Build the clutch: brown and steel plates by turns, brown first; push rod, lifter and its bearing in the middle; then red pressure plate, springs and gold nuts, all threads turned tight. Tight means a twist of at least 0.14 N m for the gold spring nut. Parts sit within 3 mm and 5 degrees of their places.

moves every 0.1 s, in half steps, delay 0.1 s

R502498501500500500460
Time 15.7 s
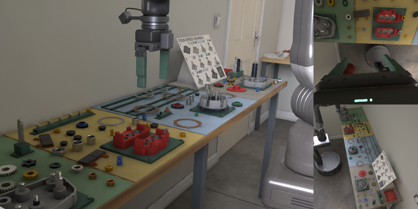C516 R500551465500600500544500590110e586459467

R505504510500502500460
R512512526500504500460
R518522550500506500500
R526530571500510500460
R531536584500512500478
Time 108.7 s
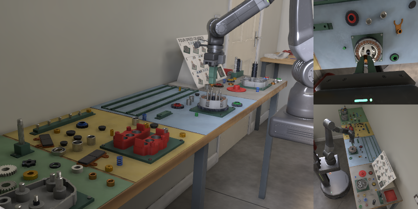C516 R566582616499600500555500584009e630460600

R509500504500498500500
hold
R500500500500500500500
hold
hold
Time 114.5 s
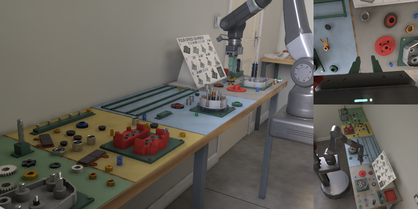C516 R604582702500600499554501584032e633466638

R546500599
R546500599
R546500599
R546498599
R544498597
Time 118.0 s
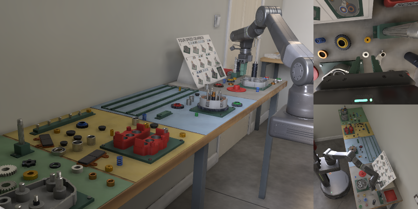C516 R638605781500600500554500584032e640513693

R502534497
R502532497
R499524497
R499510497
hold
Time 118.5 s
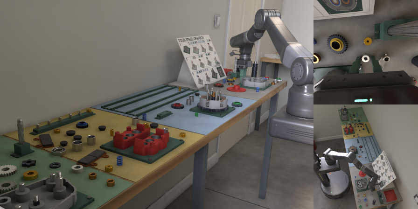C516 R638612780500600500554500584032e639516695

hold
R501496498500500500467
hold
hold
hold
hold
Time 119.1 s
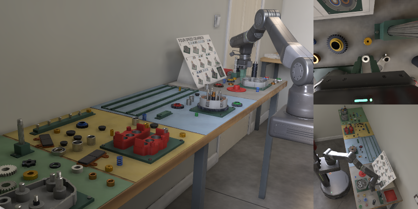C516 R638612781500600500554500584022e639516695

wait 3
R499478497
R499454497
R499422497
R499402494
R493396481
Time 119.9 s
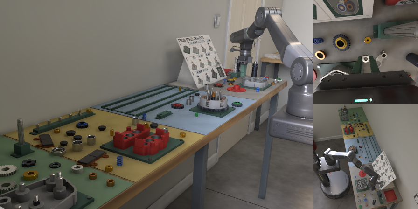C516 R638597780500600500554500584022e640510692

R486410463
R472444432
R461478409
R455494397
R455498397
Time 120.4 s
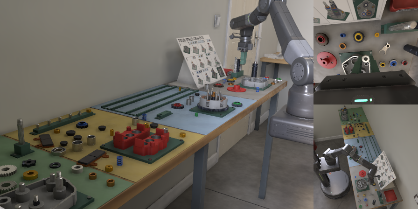C516 R631584764500600500554500584022e637490676

R455498397
R455498397
R456498395
R457498396
R456498398
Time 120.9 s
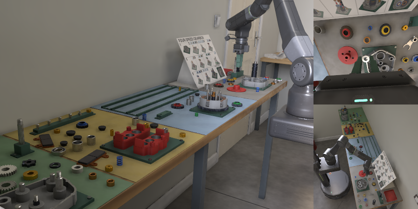C516 R619584736500600500554500584022e634476657

R455498397
R455498397
R456498398
R456498398
R456496395
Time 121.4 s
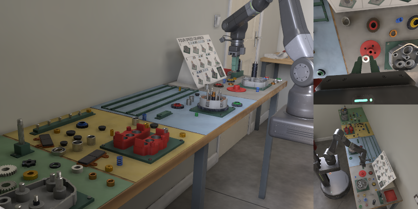C516 R606585709500600500554500584022e632467639

R456496395
R456498398
R456500398
R453498399
R453498399
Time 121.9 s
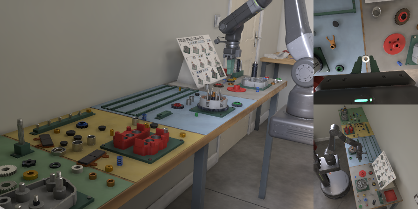C516 R594584681500600500554500584022e632462623

R456498398
R456498398
R455498400
R455500400
R453500399
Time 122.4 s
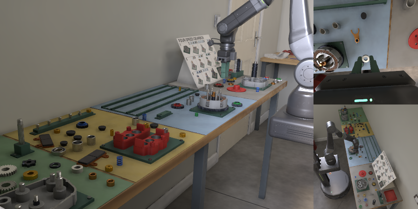C516 R582584653500600501554499584022e632460611

R453502399
R455502400
R455504400
R456504405
R465504425
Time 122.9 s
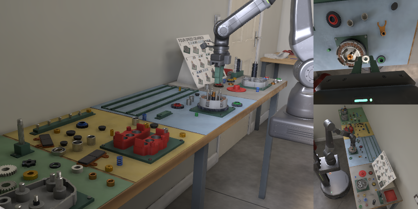C516 R569585623500600501554499584022e629460602

R476502449
R487500475
R495500492
R500500500500502500500
hold
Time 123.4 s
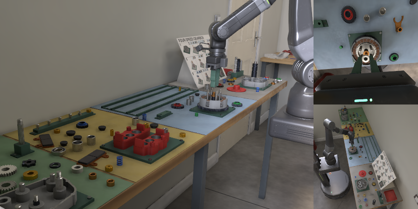C516 R565586615500600500554500584022e628460600

hold
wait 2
R502500504
hold
R501500503
hold
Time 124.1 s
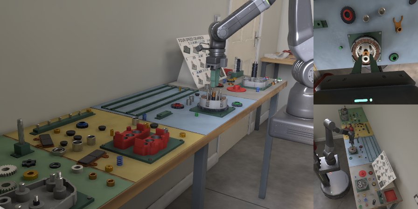C516 R565586616500600500555500584022e627460600

R502500501
hold
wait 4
R503514499
R503530499
R503530499
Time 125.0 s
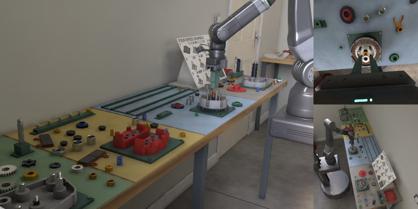C516 R566589616500600500555500584022e625461600

R503522499
R503522499
R502522501
R502514501
hold
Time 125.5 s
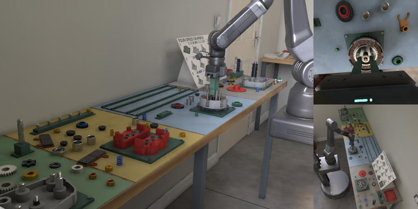C516 R566595616500600500555500584022e620463600

hold
R502500501500500500510
R502500501500500500507
hold
hold
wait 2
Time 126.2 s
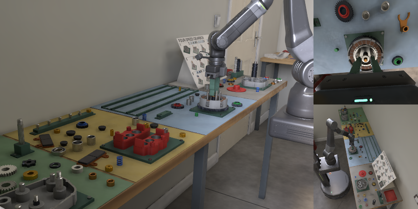C516 R566595616500600500555500584029e620463600

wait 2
R501480498
R504460505500500500516
R515452529499498502500
R528456556
R542476579500496500500
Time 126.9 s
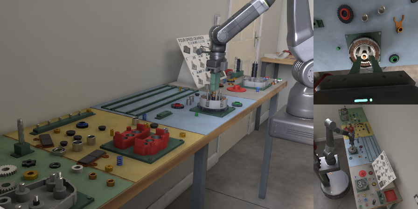C516 R568587620500600500554500584042e629460602

R548496592
R549506598501496498500
R549506598501496498500
R549504598500496500500
R549504598500496500500
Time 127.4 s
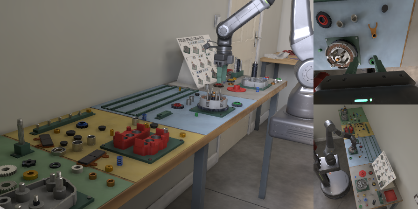C516 R580586645500600499551501586045e632460611

R549504601503496499500
R548504600503496499500
R549504598501496498500
R549504598501496498500
R549504598503496499500
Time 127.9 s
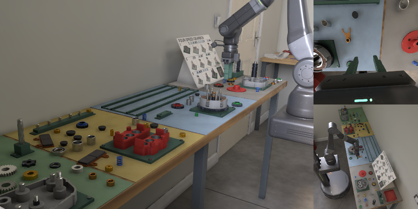C516 R593587672500600499548501588045e632462623

R549506598503496499500
R548504600501494498500
R548504600
R549506598502496501500
R548510595502496501500
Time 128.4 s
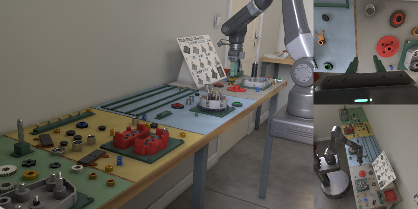C516 R606588700500600499544501590045e632467640

R541530584503496499500
R532554566
R519558536
R509546513
R503524499
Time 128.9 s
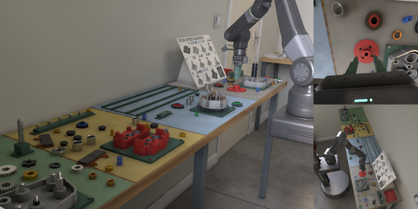C516 R614600718500600500542500591045e630475655

hold
hold
R499498497
hold
hold
R499498494
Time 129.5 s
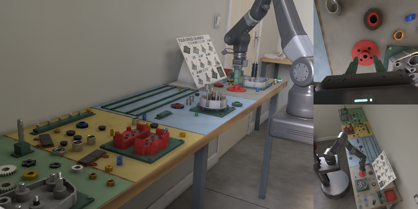C516 R614602718500600500542500591045e629476655

hold
hold
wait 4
R502508497
R502520497
R502526497
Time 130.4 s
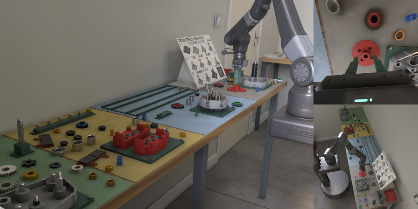C516 R614603717500600500542500591045e629477656

R501526498
R502522497
R500520496
R499510497
R501502498
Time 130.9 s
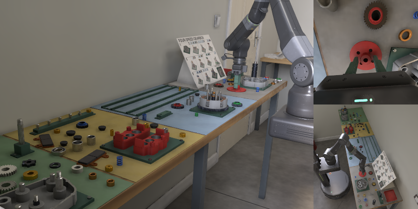C516 R614610717500600500542500591045e627479659

hold
R502498497500500500460
R499498497500498500460
R499498497500500500460
R499498497500500500462
hold
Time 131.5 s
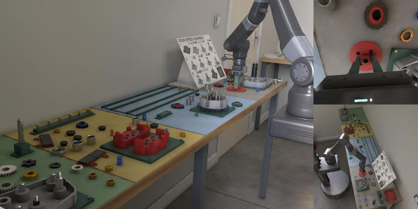C516 R614610717500600500542500591033e627479660

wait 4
R502478497
R502454497
R499424494
R494406487
R479420458500504500500
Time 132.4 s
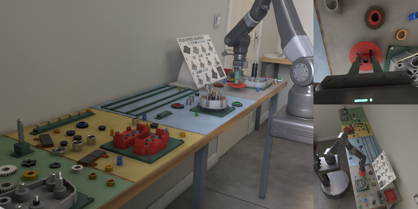C516 R614598716500600500542500591033e631473651

R466448428500506500500
R457472408500506500500
R454482401500506500500
R453486399500508500500
R453488399498508499500
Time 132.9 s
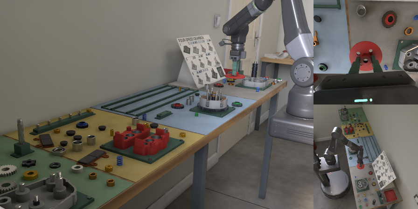C516 R604587695500600500547499588033e632464632

R452488400499508502500
R451488402499506502500
R452486400499506502500
R452488400500508500500
R452488400500508500500
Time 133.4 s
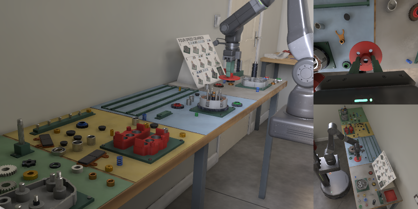C516 R590584665500600501553499584033e634460617

R452488400497508501500
R452490400497508501500
R452494400499506502500
R452498400499506502500
R452500400499508502500
